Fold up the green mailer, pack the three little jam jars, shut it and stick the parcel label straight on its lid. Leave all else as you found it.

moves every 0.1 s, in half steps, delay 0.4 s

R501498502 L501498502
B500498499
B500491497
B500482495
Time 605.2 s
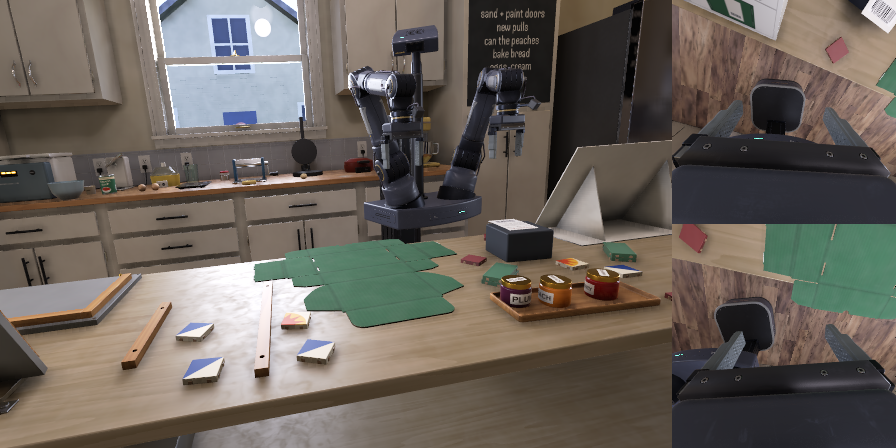C513 R552522528500600500410500456110e530448602 L640521547500600500410500456110e658452622

B500473492
B500465489
B500457487
B500448485
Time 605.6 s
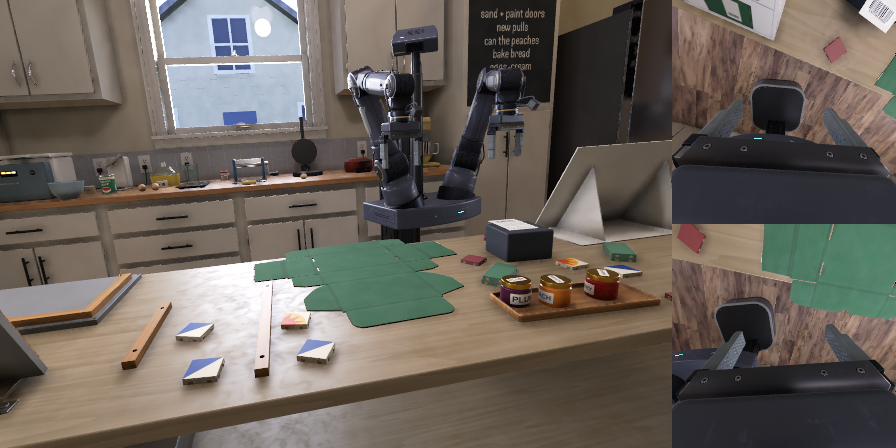C513 R550522527500600500410500456110e529448601 L638521546500600500410500456110e656452622

R496500502 L496500502 B500442483
B500436480
B500433479
B499430479
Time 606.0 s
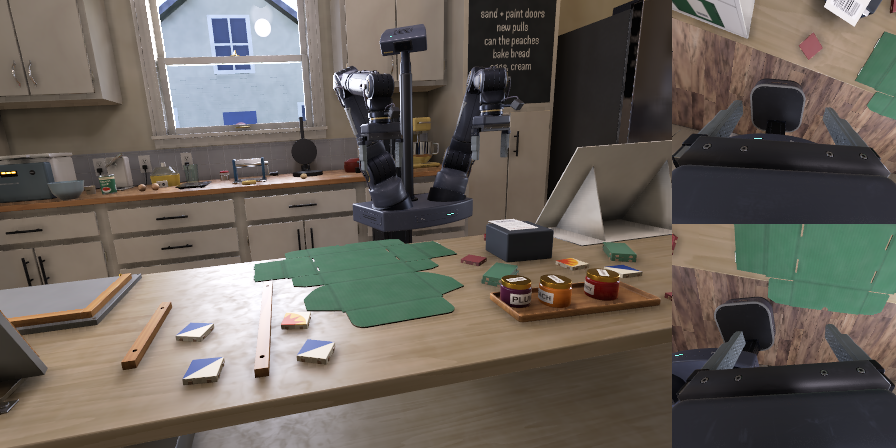C513 R532522522500600500409500459110e516448597 L620521538500600500409500459110e643452614

B499427478
B499425477
B500426477
B500428478
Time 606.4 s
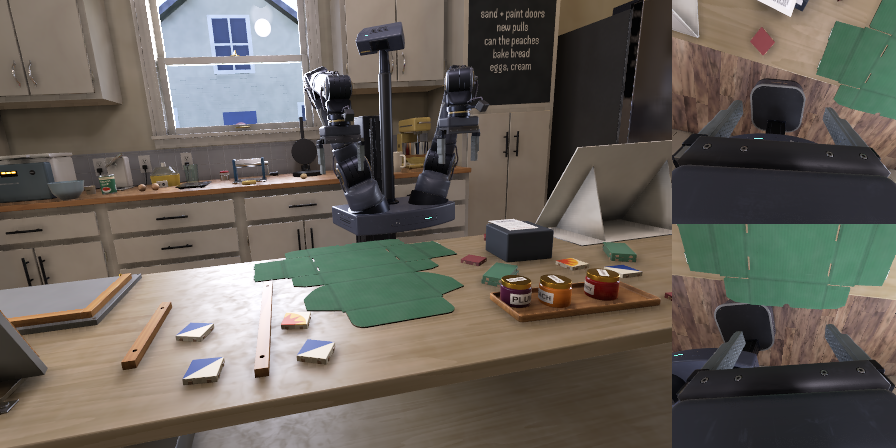C513 R501522514500600500407500464110e490448591 L590521525500600500407500464110e618452600

B500429478
B499432479
B500437481
B500443483
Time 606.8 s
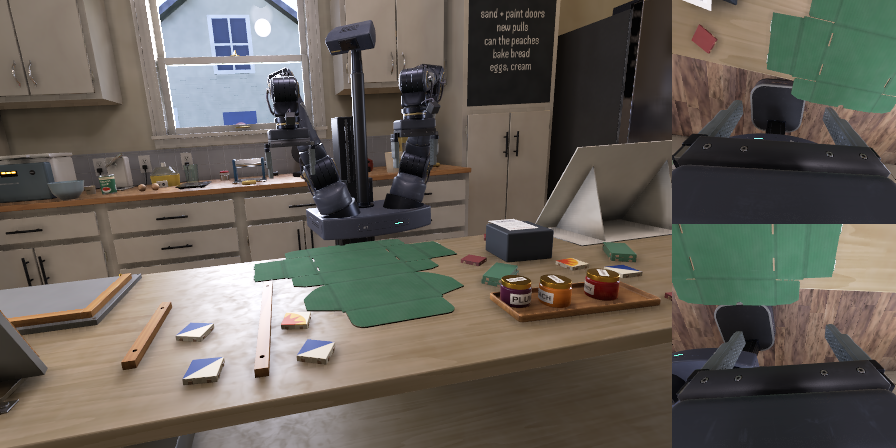C513 R465522508500600500405500470110e459448585 L554521513500600500405500470110e588452586

B500451485
B500457487
B500466489
B500474492
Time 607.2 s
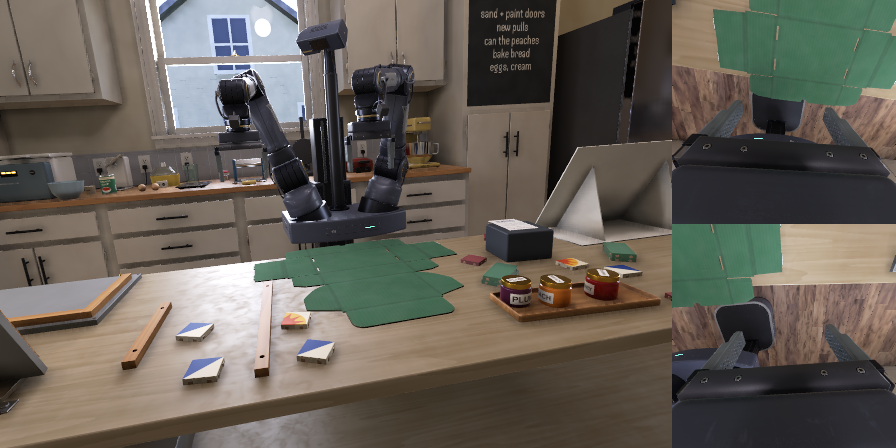C513 R432522504500600500403500476110e430448581 L522521503500600500403501476110e559452575

B500483495
hold
hold
hold
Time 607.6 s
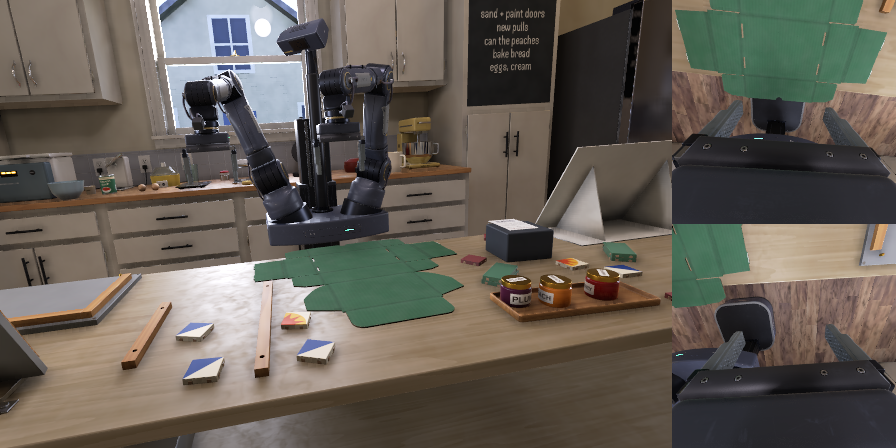C513 R412522502500600500402500479110e412448579 L502521499500600500402500479110e540452568

hold
hold
hold
hold
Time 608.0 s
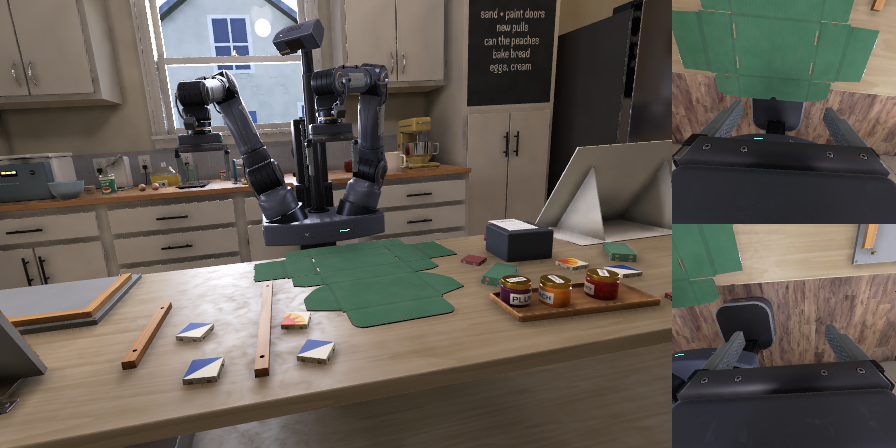C513 R410522502500600500402500480110e407448579 L499521498500600500402500480110e536452567

hold
R501502502 L502502504
R501510502e500512500 L501512502e500514500
R502526504e500528500 L501526502e500530500
R502540504e500542500 L501540502e499542498
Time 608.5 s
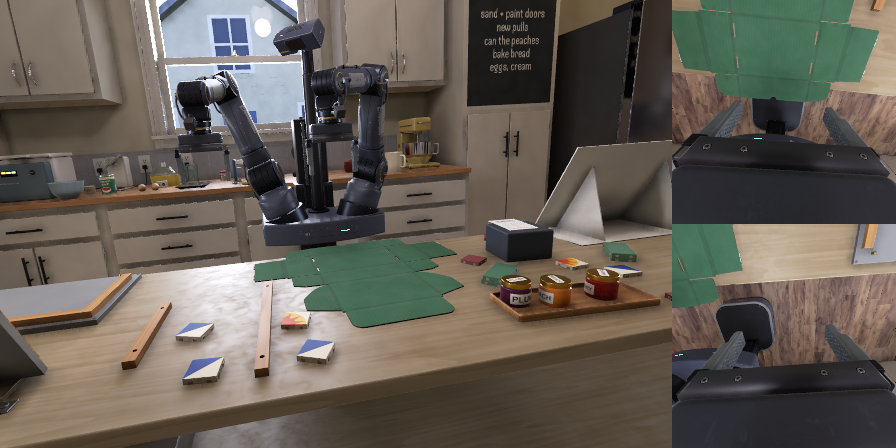C513 R409522502500600500402500480110e407448579 L499521498500600500402500480110e535452567

R501552502e501544497 L502550504e499546498
R501550502e501544497 L502552504e499546498
R501548502e499544498 L501550502e499546498
R502540504e500544500 L501542502e499544498
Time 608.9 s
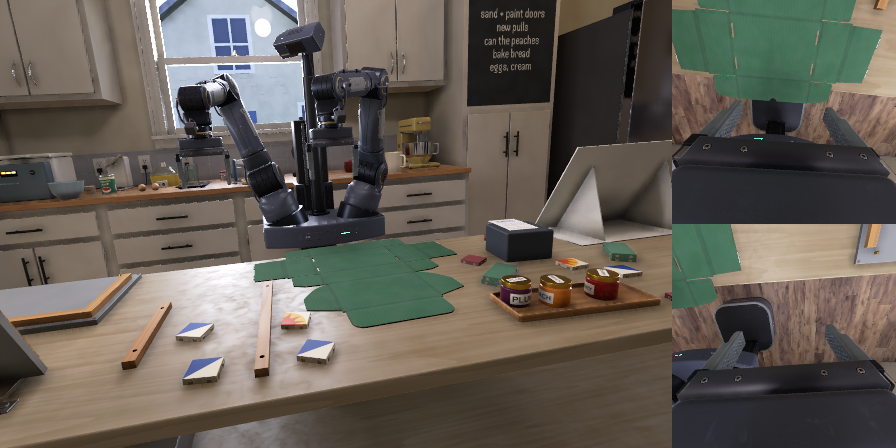C513 R409526502500600500402500480110e407451579 L499525498500600500402500480110e535454566

R502544504e500544500 L502544504e500546500
R501544502e500546500 L502542504e500546500
R501544502e499546498 L501544502e500546500
R501540502e499544498 L501542502e500544500
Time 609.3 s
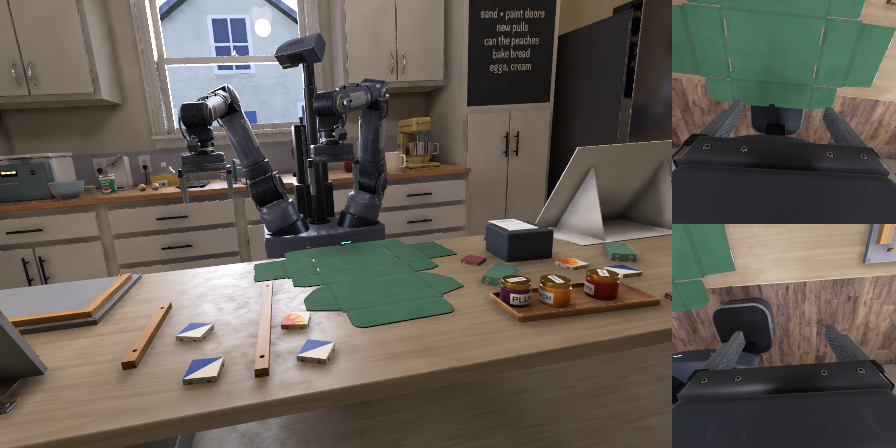C513 R409537502500600500402500480110e407460579 L499536498500600500402500480110e535464566

R502538504e500544500 L501540502e500544500
R501526502e499542503 L502526504e501542502
R501512502 L501512502
hold
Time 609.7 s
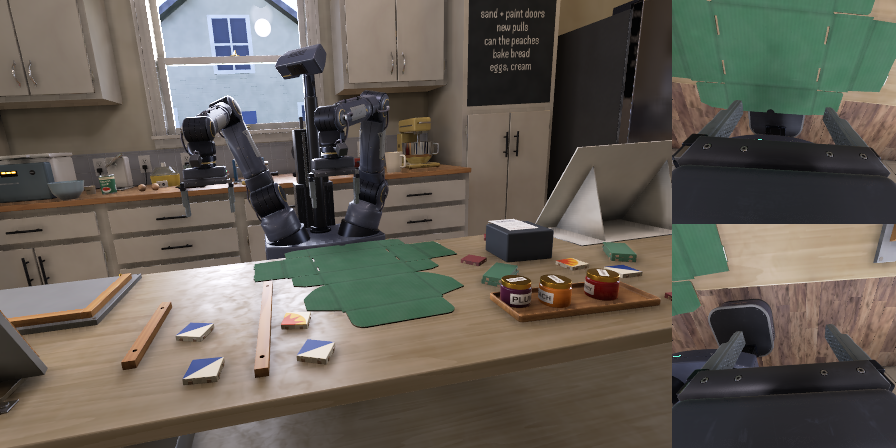C513 R409546502500600500402500480110e407469578 L499545498500600500402500480110e535473566

L501498502
hold
hold
R521504509498488501493 L535518476505500502493
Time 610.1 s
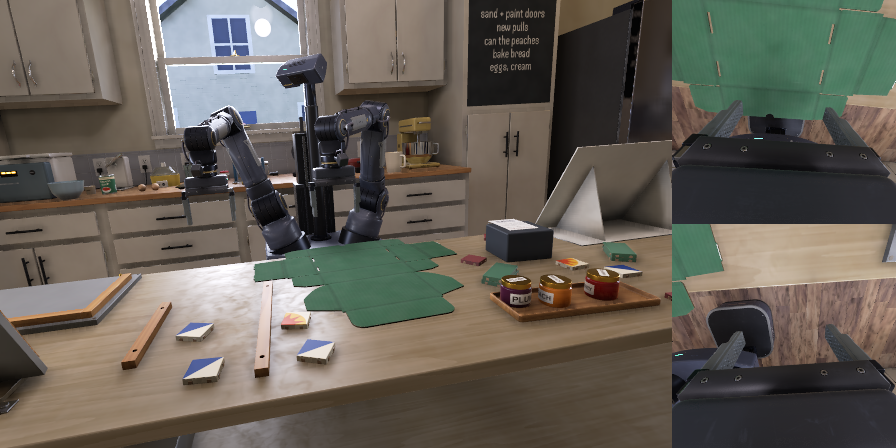C513 R409551502500600500402500480110e407477579 L499550498500600500402500480110e535481567

R545510516496474502476 L566536450510500501487
R580518525493456504500 L585548435513498502500
R602522533489442506460 L580546438511498503480
R618526541489434506465 L583546439512500505500
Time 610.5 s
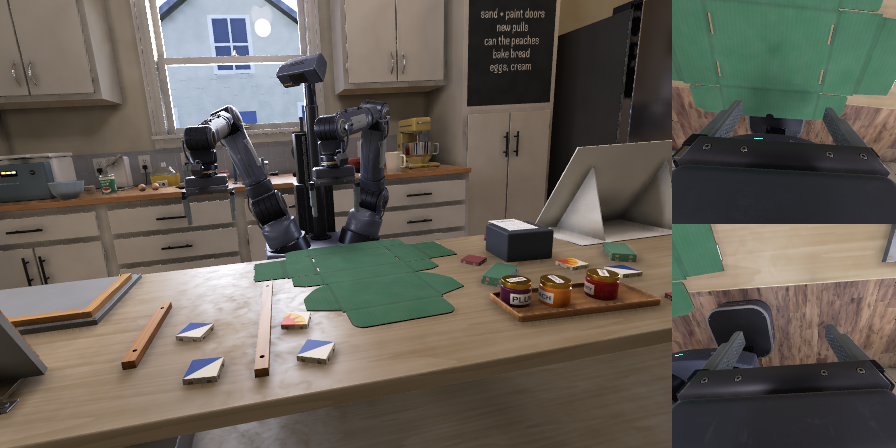C513 R409551502500600500402500479110e407477579 L499550498500600500402500480110e535480567

R622528541490430507463 L579544441511500503500
R620528537490432507500 L548526463
R621528539489432506474 L518510488
R623528542490432503500 L501498502500500500500
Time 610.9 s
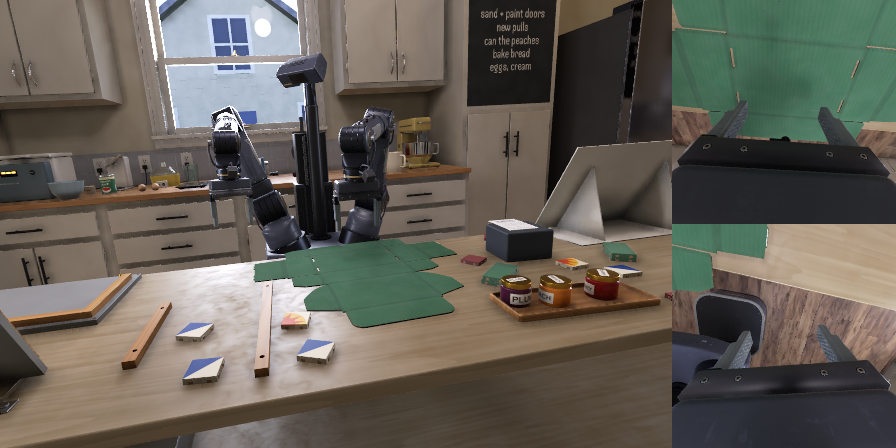C513 R427555507498600494415495448082e407477583 L515559485498600509402500479090e538487555

R620526540491432505479
R624528540491430505500
R621528539491432505480
R624528540489432506500
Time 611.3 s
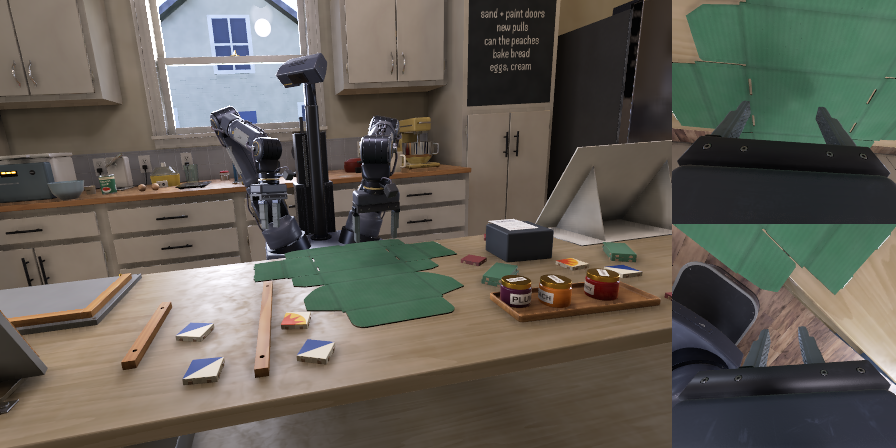C513 R451561515497599486449486415034e406477581 L524564478497599513402500479090e540495546

R613526536491438505500 L501498502
R575516525495458503500
hold
R503498501499498498500
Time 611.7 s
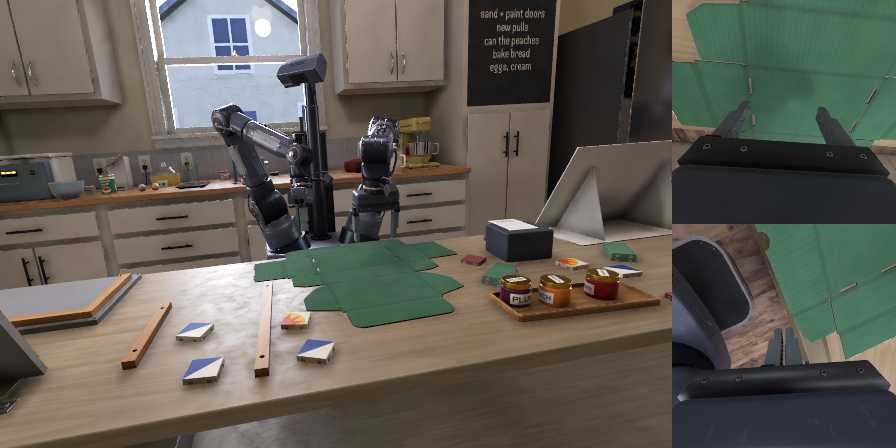C513 R476567522501598479496479402000e412477569 L524564478497599514402500479090e540495546

hold
hold
hold
hold
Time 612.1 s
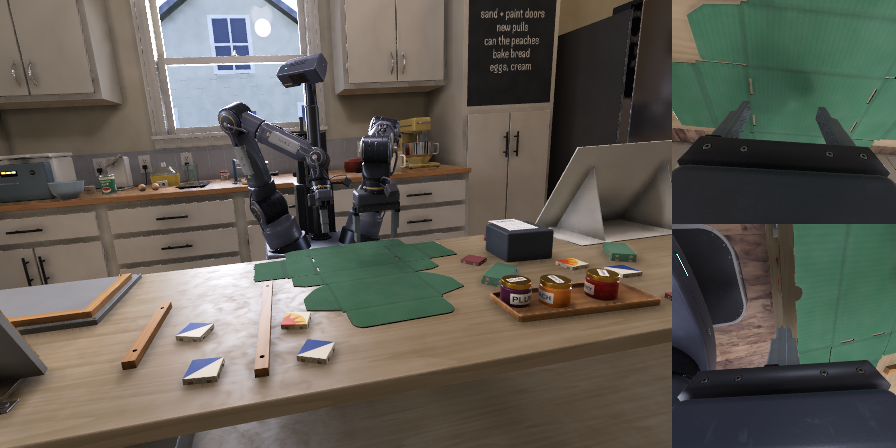C513 R489570526504597477521476405000e420477560 L524564478497599514402500479090e540495546

L499498503
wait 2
R502520495 L500538500
R502542487 L499574498
R502554483 L499578498
R500548484 L500550500
R500530491 L501530502
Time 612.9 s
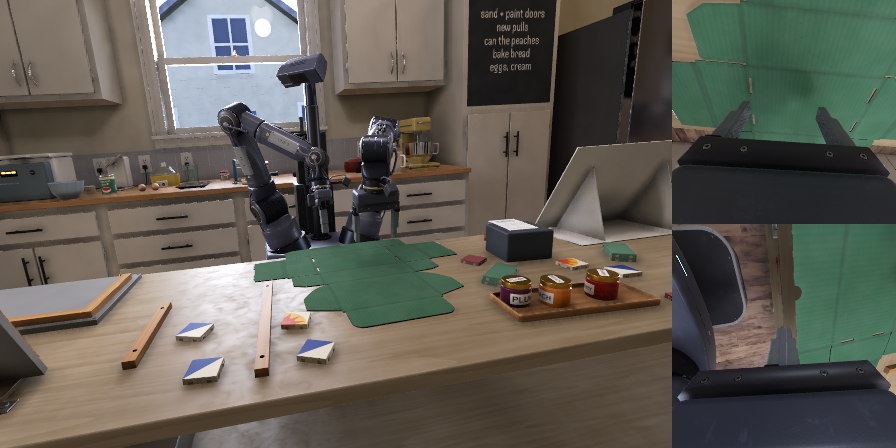C513 R489570526505597476520476405000e420477560 L524564478497599514402500479090e540495546

L501522502
L499512503
hold
hold
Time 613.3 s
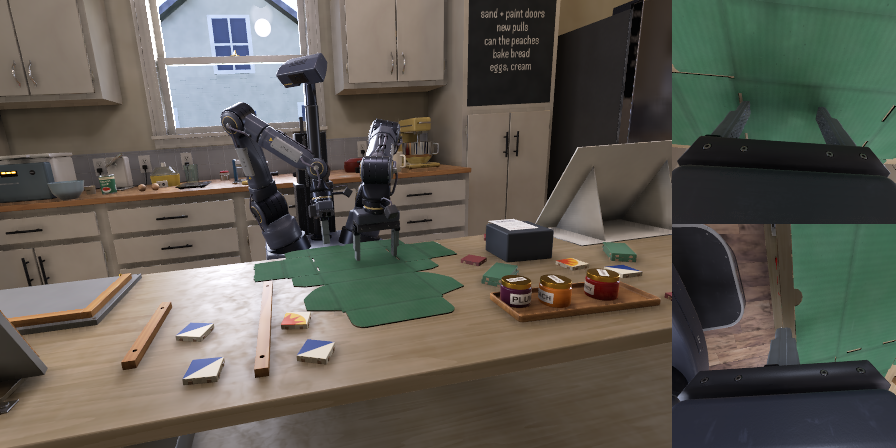C513 R489579522505597477520476405000e425478554 L523577477497599514402500479090e540498543

R501504497 L499514503
R502510495 L499516503
R502512495e503508485 L499518503
R502510495
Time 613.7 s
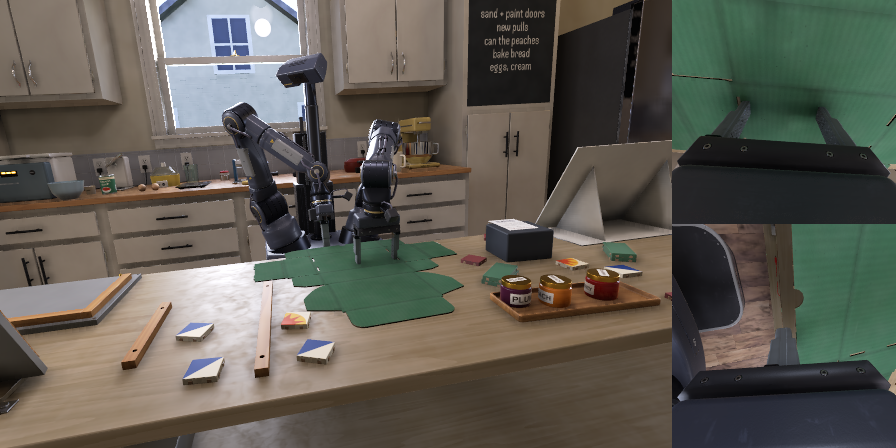C513 R489581522505597476520476405000e426478553 L523579477497599513402500479090e540498543

R501504493
R501496490
R502484492503500501500
R503472496505500502500
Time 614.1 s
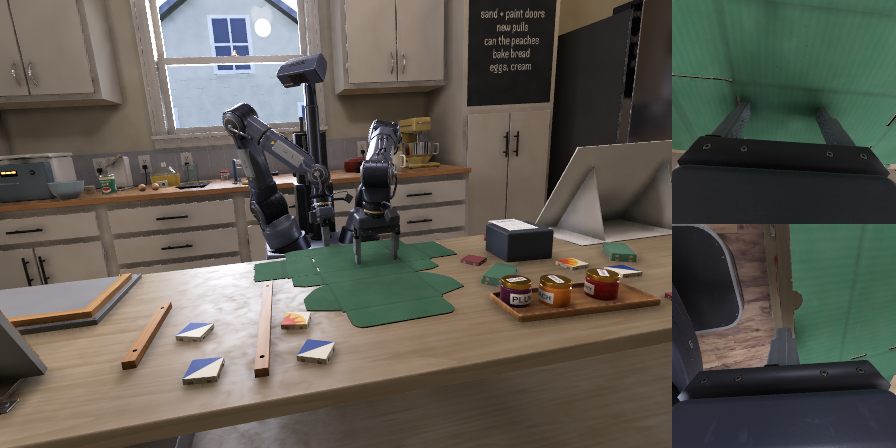C513 R490583521505597477520476405000e426479551 L523579477497599513402500479090e540498543

R503464496507500501500
R503464494510500501500
R504464491514500501500
R504462486518500504500
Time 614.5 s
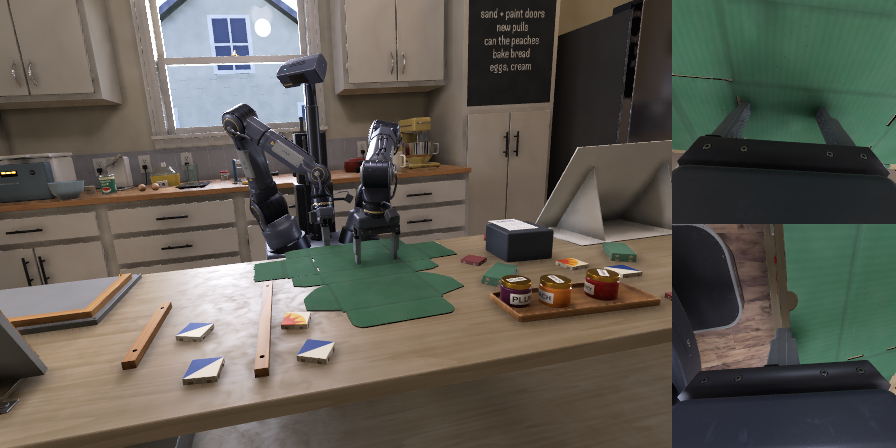C513 R490582520504597478520478405000e426480550 L523579477497599513402500479090e540498543

R508456477521500505500
R511454466523500504500
R515458453514500501500
R515470444
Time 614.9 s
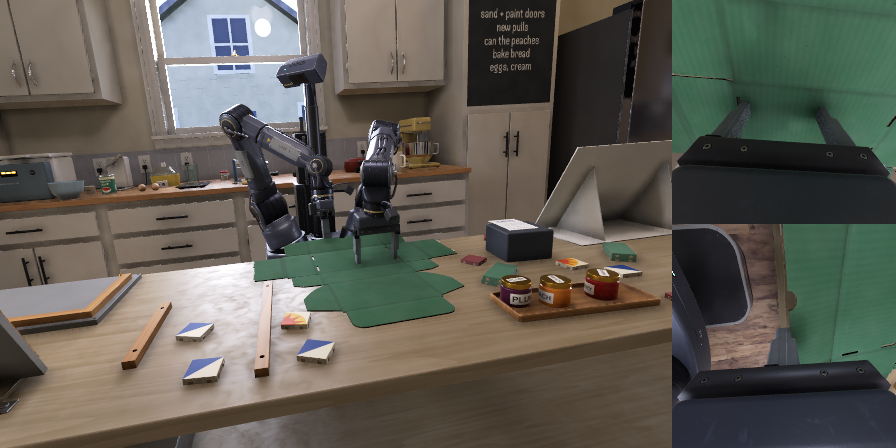C513 R490575519503599487521487403000e424480550 L523579477497599513402500479090e540498543

R517480439
R517494434492500498500
R517512431479500495500
R517522434467500493500
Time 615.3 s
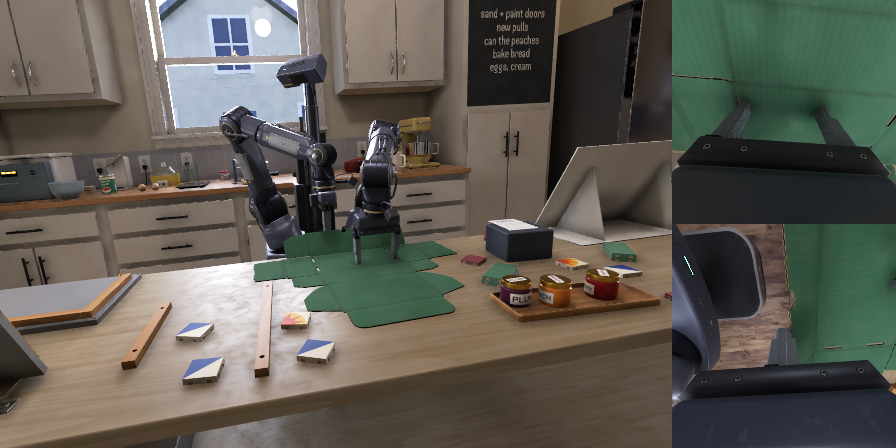C513 R491567512500600500521500402000e425482545 L523579477497599513402500478090e540498543

R513534440466500491500
R512542450471500493500
R507532471484500495500
R503516489493500499500
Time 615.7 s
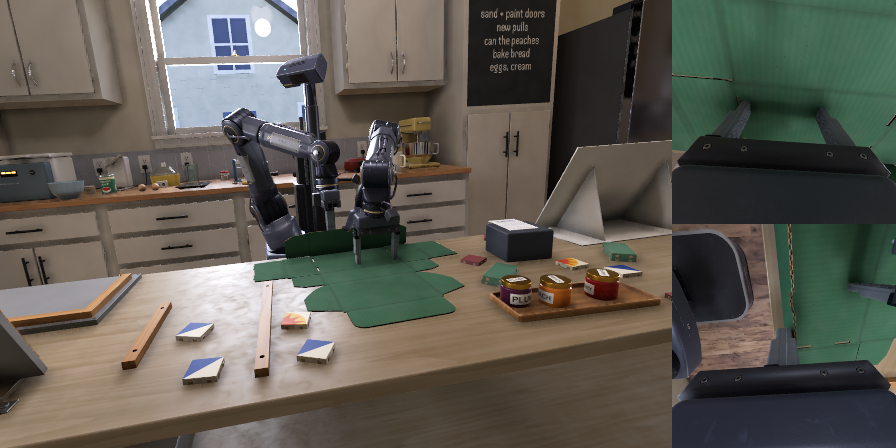C513 R494566499502600491521491403000e428484540 L523579477497599513402500478090e540498543

hold
hold
hold
R498486508505500502500
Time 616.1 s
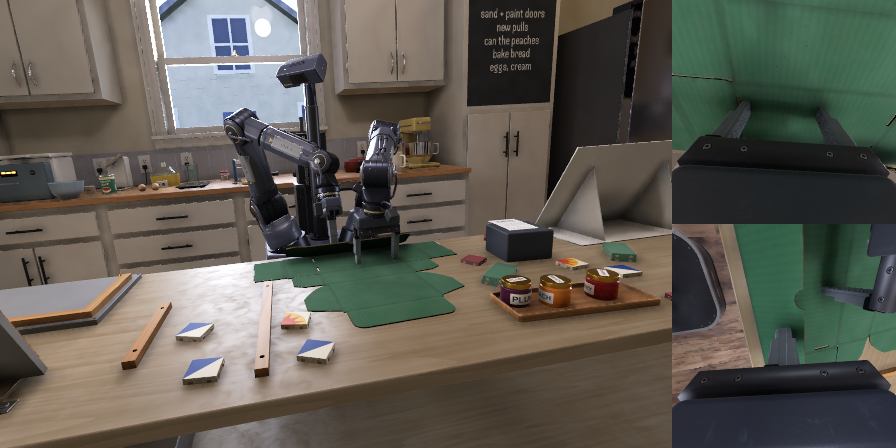C513 R496571491506597475521475406000e430484540 L523579477497599512402500478090e540498543

R492462523513500500540
R473436542528498485500
R454428554537496468540 L499514503
R455466547532496467540 L500496504
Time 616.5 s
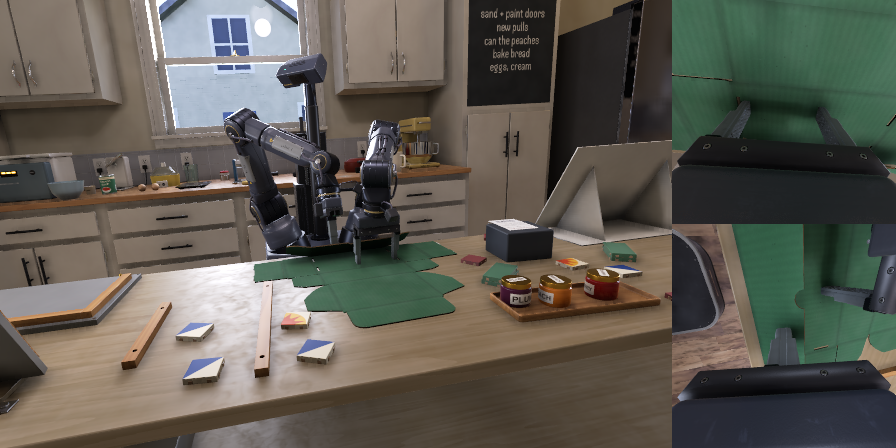C513 R496572491505597475520474406000e430484540 L523579477497599513402500478090e540498543

R472524529522496477528 L505472502501500502484
R489564506512498489500 L532444496495500512500
R499572489 L564432492488500525460
R504548491 L596452489482498535460
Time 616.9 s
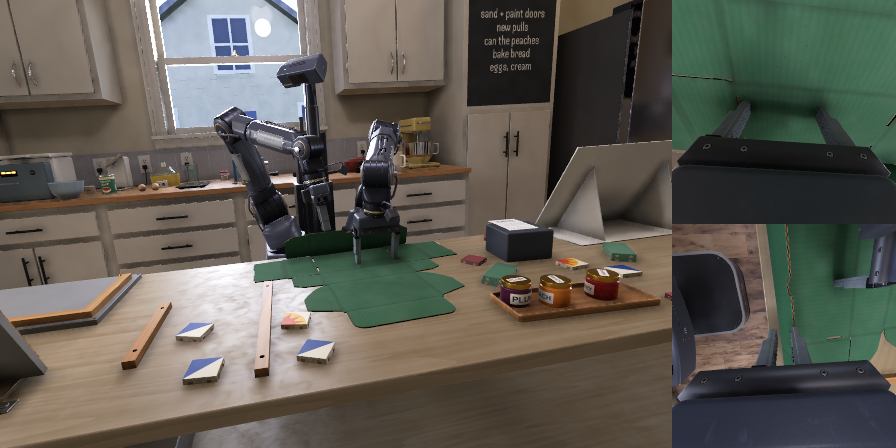C513 R490560499519598495520491402025e420482546 L523579477497599513402500478090e540498543

R501520497500500500500 L614476484481496540460
L623488483479496545460
L622490481479496545460
L614500484479496541460
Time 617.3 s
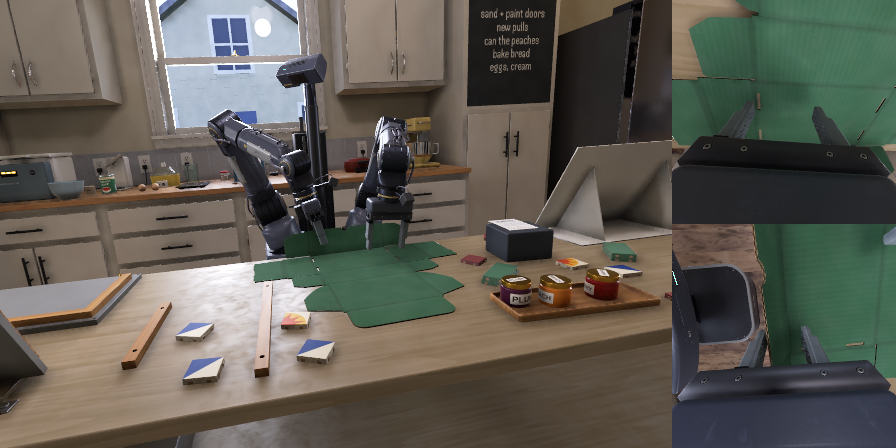C513 R488572500526597502521497402045e416484545 L532569476486599509403488479072e547496546

L601518484482498537460
L554548491488500525465
R500500500500500500460 L515566494
R498500501500500500460 L493548499
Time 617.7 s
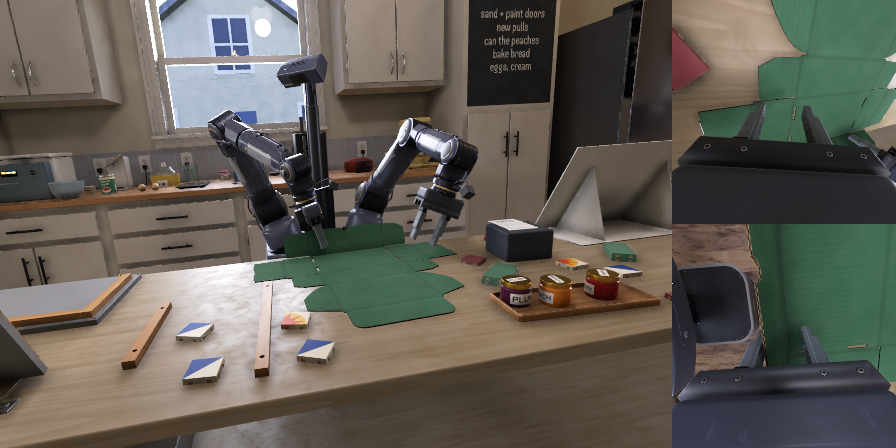C513 R488573500526597502521497402045e416485543 L556566471456590494413456480042e567499551

R498500501500500500460
hold
R499498503500500500460 L498498501
R498498501500500500473
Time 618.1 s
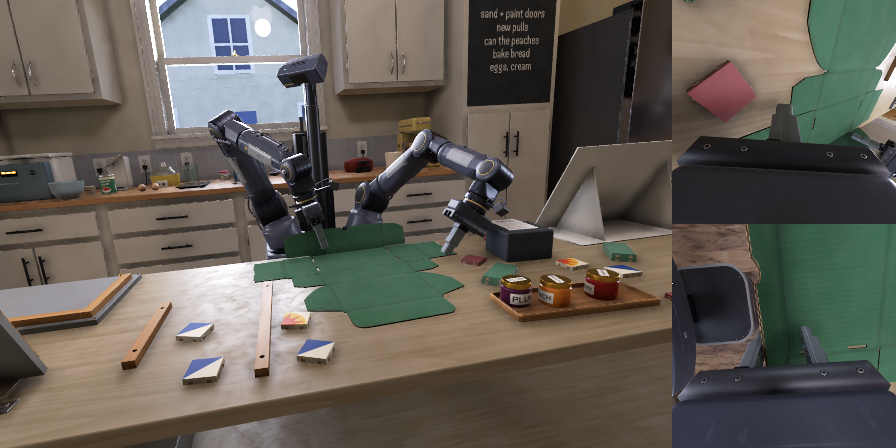C513 R488573499526597502521497402045e416485543 L566576469443582488420442483000e578509550

R499500503
hold
hold
hold
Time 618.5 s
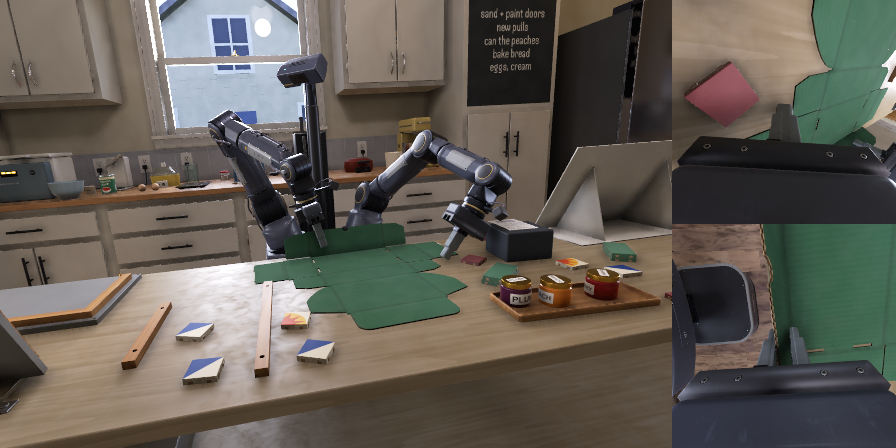C513 R488573499526597502521496402006e416485543 L566577469444582488420443483000e578509549

R500502500
R499500498501500497500
R496486497501500490500
R494472497502500483500 L496498502
R496474500503500485500 L483498498
R498486501 L468498495
